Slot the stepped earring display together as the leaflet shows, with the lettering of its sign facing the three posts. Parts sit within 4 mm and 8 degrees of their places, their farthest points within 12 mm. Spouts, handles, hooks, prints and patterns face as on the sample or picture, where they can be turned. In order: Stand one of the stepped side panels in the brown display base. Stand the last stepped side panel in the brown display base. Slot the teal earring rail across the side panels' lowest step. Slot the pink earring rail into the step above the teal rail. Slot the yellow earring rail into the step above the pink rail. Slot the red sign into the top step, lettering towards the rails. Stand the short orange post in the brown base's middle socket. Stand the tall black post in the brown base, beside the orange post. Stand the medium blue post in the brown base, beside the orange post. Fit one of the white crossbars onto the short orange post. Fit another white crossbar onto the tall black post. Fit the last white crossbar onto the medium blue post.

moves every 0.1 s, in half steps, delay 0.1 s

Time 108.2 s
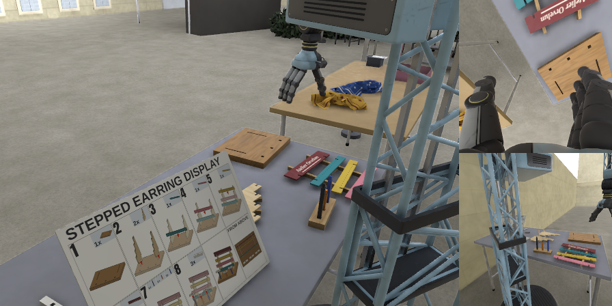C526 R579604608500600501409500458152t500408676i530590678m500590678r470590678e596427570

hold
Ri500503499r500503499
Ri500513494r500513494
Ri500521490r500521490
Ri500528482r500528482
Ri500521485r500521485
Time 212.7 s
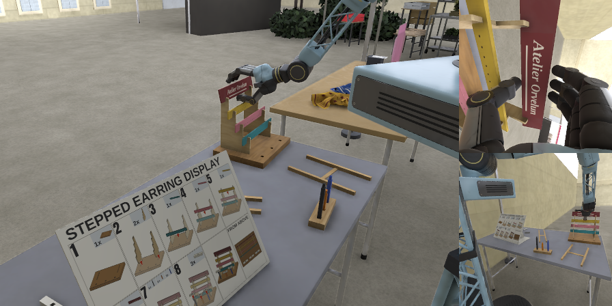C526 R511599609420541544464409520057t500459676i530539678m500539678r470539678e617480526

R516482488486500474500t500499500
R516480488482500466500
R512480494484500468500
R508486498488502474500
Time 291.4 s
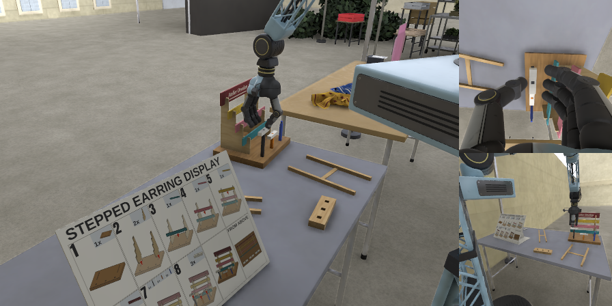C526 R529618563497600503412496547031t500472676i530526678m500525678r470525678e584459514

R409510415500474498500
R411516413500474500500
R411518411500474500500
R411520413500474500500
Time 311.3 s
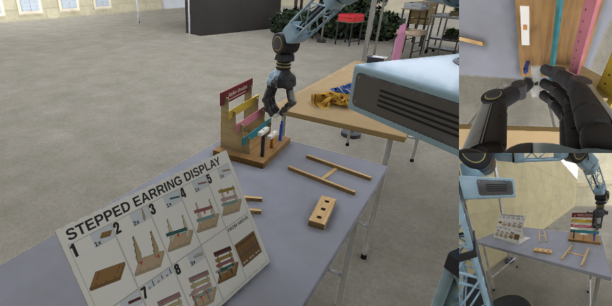C526 R555624614497600502415497552011t500484674i530517679m500518679r470519679e601492527

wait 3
Rt500522489i500487495
R502500498
R504502494
R504502492
R504502490
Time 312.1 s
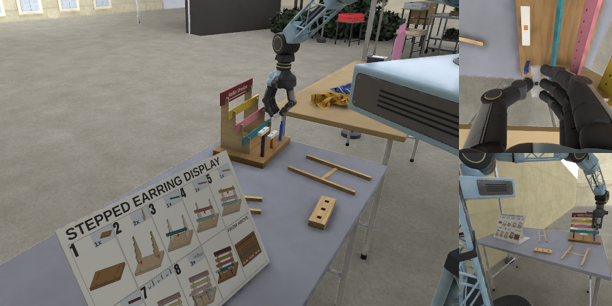C526 R555624613497600502415497552011t500484674i530517679m500518679r470519679e602491527

R506502490
R506502490
R506502492
R506504490500502500500
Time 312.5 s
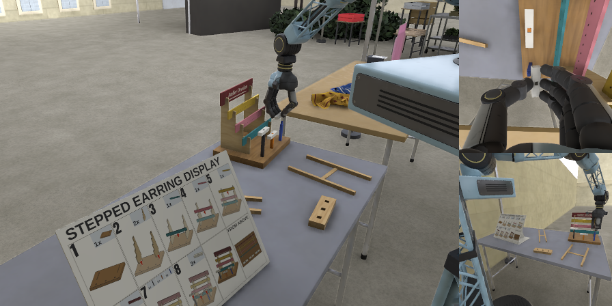C526 R557625611497600502415497552011t500484674i530517679m500518679r470519679e603489526

R506504490
R504504490
R504504492
R504506494
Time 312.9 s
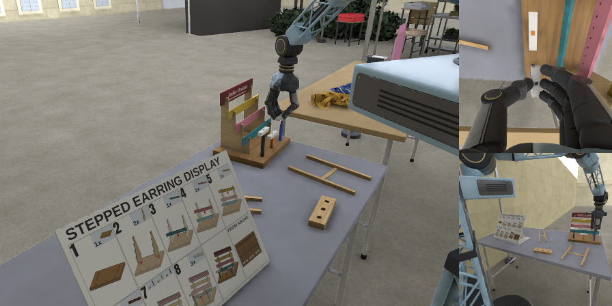C526 R558626609497600503415496553011t500484674i530517679m500518679r470519679e604488526

R504508496
R502510498
R500510500m500487495r500488496
R500512500
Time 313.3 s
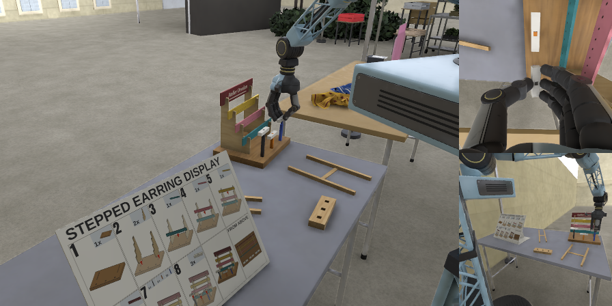C526 R558628609497600502415497553011t500484674i530517679m500518679r470519679e604489526

R500512500
R500512500
R500518500
R500520500
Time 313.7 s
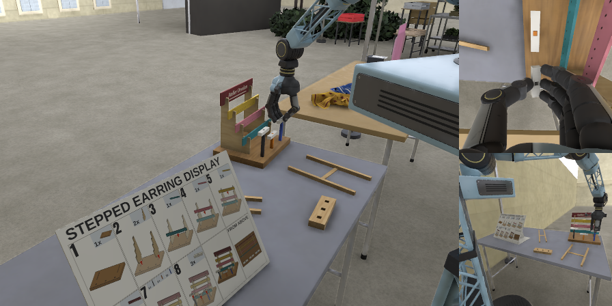C526 R558629609497600503415496553011t500485674i530518679m500519679r470519679e603490527

R500522498
R500526496
R500502502t500518492i500484494m500485494r500484494
R500500500
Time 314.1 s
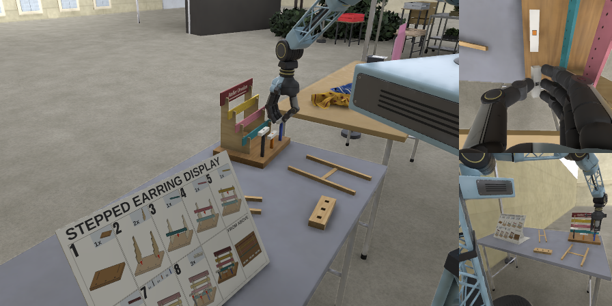C526 R558629609497600503415496553011t500486673i530519679m500520679r470521679e603491527

hold
hold
hold
hold
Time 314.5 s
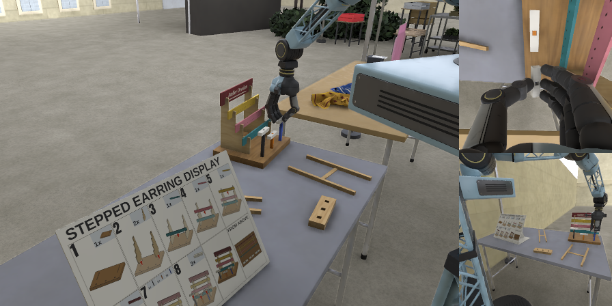C526 R558629609497600502415497553011t500485673i530518679m500519679r470520679e603490527

R504512496502500506500
R504518496500500510500
R506520500490500514500
R504520502482498514500
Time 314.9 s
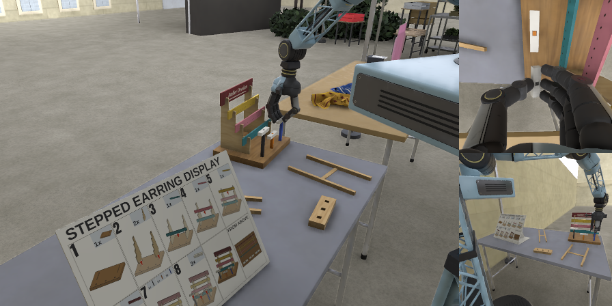C526 R558629609491600501415492553011t500485673i530518679m500519679r470520679e608492527

R502520498496500504500
R498520492514502490500
R494522486526502482500
R496522488526500482500
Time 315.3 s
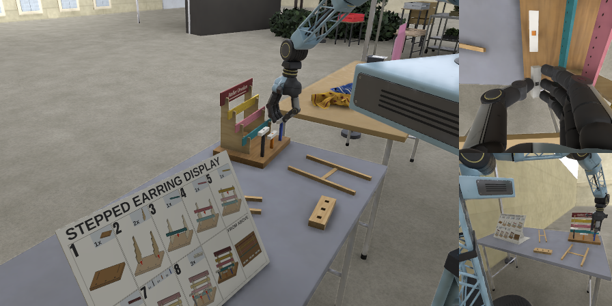C526 R558630609495600508416491553011t500485673i530518679m500519679r470520679e604487526

R502522494506500496500
R504522502482500508500
R510522508474498514500
R506522504476498514500
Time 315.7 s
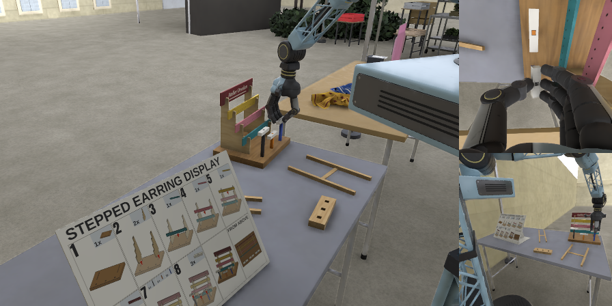C526 R559630610492600503415492553011t500485673i530518679m500519679r470520679e607491527

R500522496494500504500
R498524492510500492500
R498522492510500492500
R500522494
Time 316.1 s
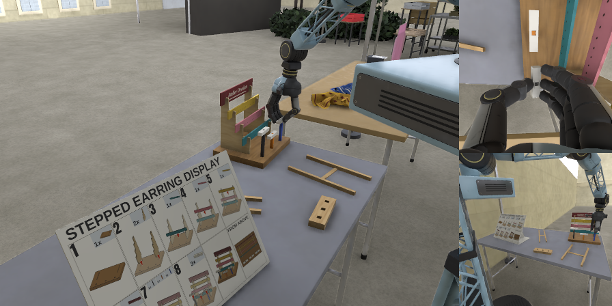C526 R558630609493600505415491552011t500485673i530518679m500519678r470519679e606490527

hold
hold
R500522496
hold
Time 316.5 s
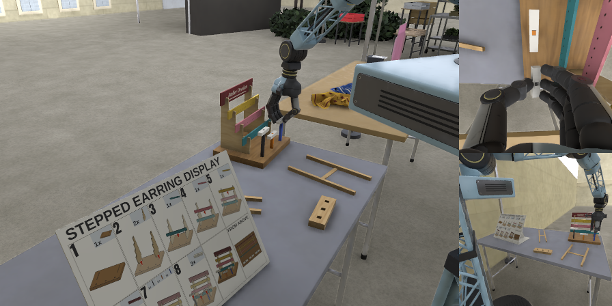C526 R558630609493600505415491553011t500484673i530518679m500519678r470519679e607489527

hold
R502514496t500510497i500492498m500493498r500493498
R502506496t500501500i500499500m500499500r500499500
R502504498t500499500i500501500m500501500r500501500
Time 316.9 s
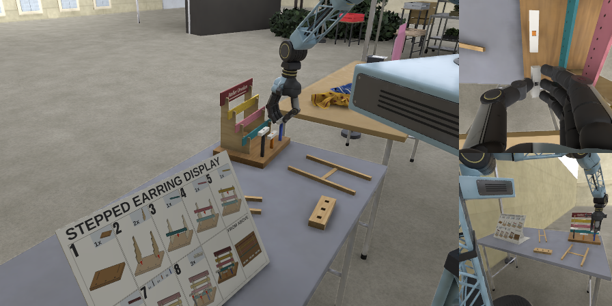C526 R558630609493600505415491553012t500484674i530518679m500519679r470520679e607489527

hold
R500502498i500501500m500501500r500501500
R500496498t500499500m500501500r500501500
R500482500t500495500i500505500m500505500r500505500
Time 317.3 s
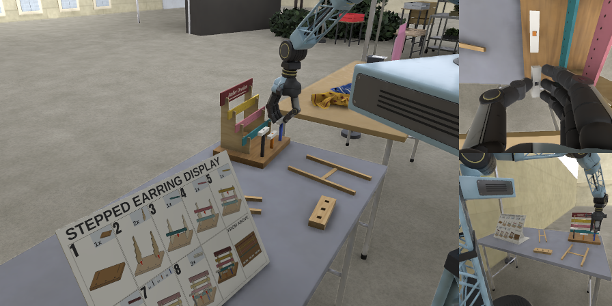C526 R558629609493600504415492553015t500482674i530520679m500521679r470522679e607488527

R502466500t500492501i500507499m500505499r500504499
R510466496498498496500t500492501i500504499m500503499r500503499
R520480490496496492500t500495501r500500499
R520496488494494490500
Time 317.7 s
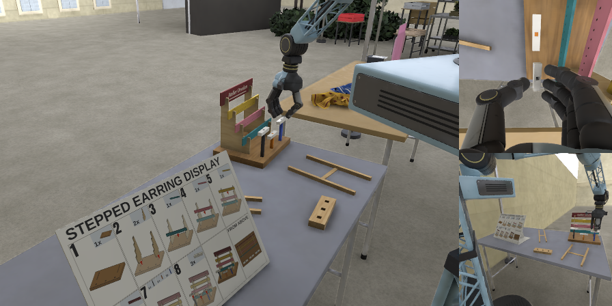C526 R561624608496600503414495552026t500475675i530525679m500525678r470525678e607483526

R518502490494494492500t500499501
R512510494
R506514498500500498500
R502516500
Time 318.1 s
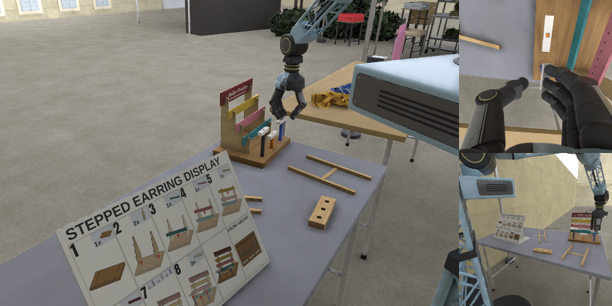C526 R563625606499600500413499549027t500474676i530525679m500525678r470525678e606484526

R500516498500500498500
R500518496498500498500
R502524496
R502532494498500498500r500501501
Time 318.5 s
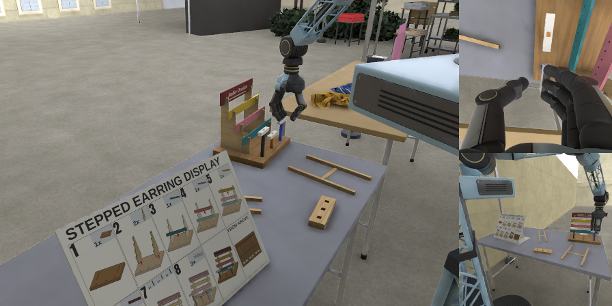C526 R563626606500600501413499550026t500474676i530523677m500523677r470523677e606486526

R502536494m500501502r500502502
R502538494496500496500m500503503
R502544492i500505502m500504503r500505503
R502544492i500506503m500506503r500507503
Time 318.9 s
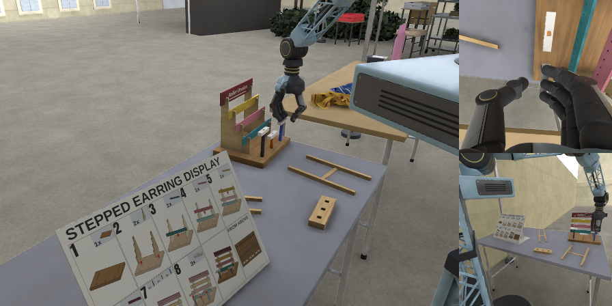C526 R564629606500600501413499550023t500474676i530520676m500520676r470520676e605488527

Ri500507503m500507503r500507503
Ri500508504m500508504r500508504
Ri500509504m500508504r500508504
Ri500509504m500508504r500509504
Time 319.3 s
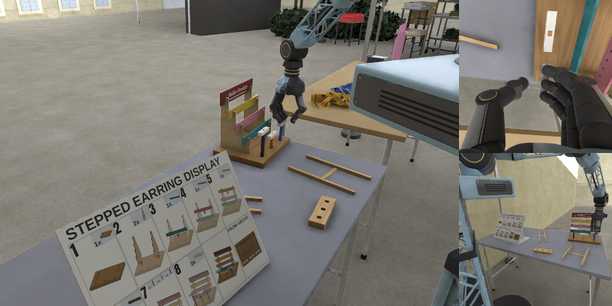C526 R564628606499600501413499550024t500474676i530521677m500522677r470521677e605487527

Ri500509504m500508504r500509504
Ri500509504m500508504r500509504
hold
Ri500509503m500508503r500508503
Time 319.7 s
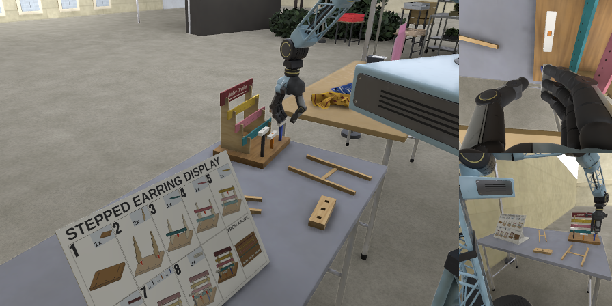C526 R564628606499600501413499550027t500474676i530524678m500524678r470524678e606487527

Rr500508503
R502532492
R504520492496500496500e500510500
R506504492498500498500e508498502
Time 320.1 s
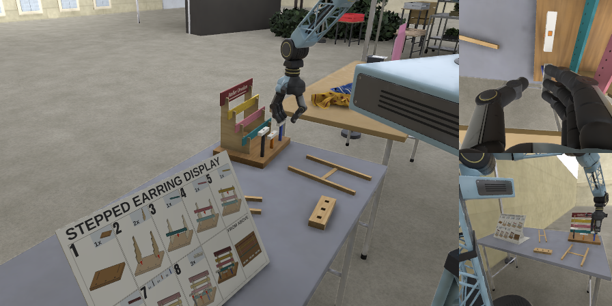C526 R564628606499600501413498550029t500474676i530526679m500526679r470526679e607486526

R504484494i500505501
R494454492500500504500i500502500m500501500r500502500
R478420488508500516500i500496498m500496498r500496498
R470402480516500528500i500494498m500494497r500494497
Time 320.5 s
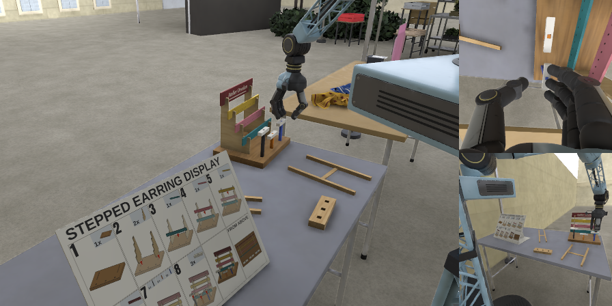C526 R562619604494600504413493549032t500474676i530530680m500529680r470530680e611476525

R466400476518500532500i500494498m500495498r500494498
R466412478516500532500
R472434482512500526500
R482460488508500516500m500499500
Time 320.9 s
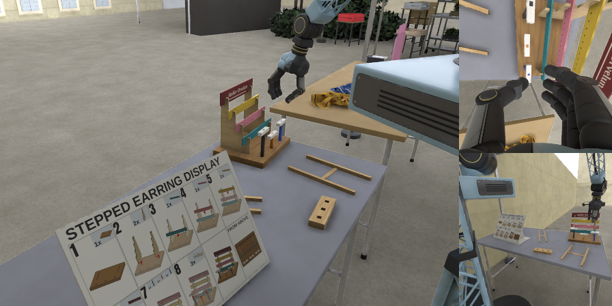C526 R555600600473595516417469547028t500474676i530525678m500525678r470524678e624458519

R492484496502498508500
hold
R500502500
hold
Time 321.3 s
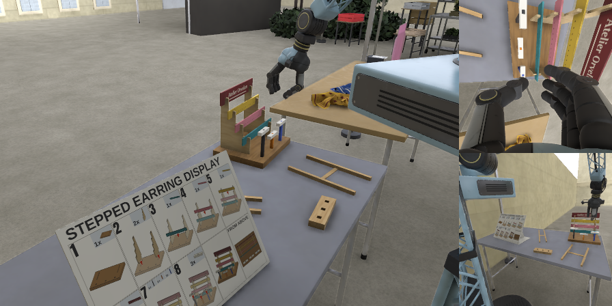C526 R554598599470594517418466546027t500474676i530525678m500524678r470524678e627457519

hold
hold
hold
hold
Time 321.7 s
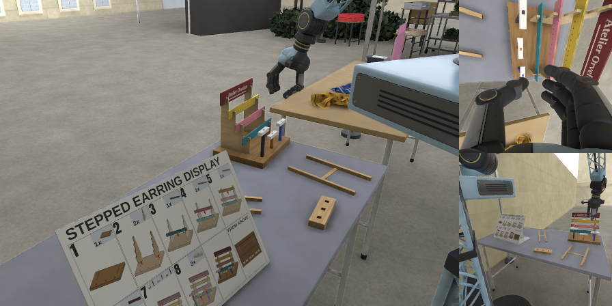C526 R554598599470594517418465546027t500474676i530525678m500524678r470524678e627457519

hold
hold
hold
hold
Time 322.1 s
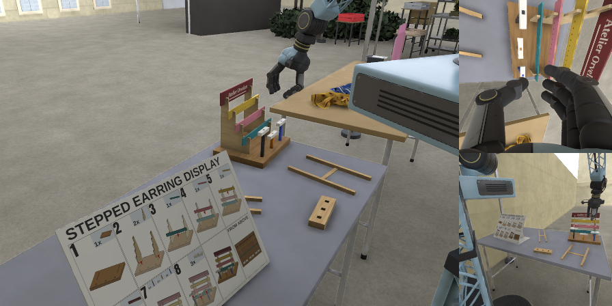C526 R554598599470594517418465546027t500474676i530525678m500524678r470524678e627457519

hold
hold
hold
hold
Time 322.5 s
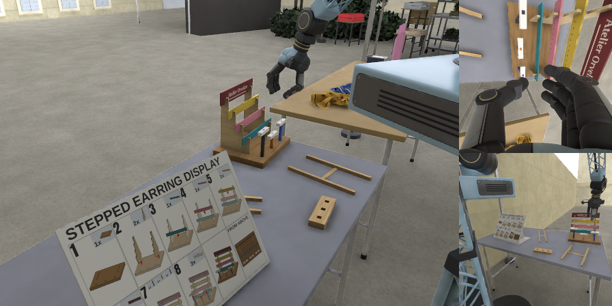C526 R554598599470594517418465546027t500474676i530525678m500524678r470524678e627457519

done
